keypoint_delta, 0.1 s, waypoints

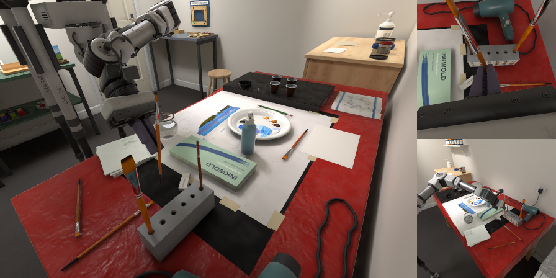R -127 253 347, 48 72 -50, -57 -17 -81, 6. Base. Camera 417, -2 56 83, 100 4 0

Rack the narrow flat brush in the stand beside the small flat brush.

R501493500512495508516502517 B500500500
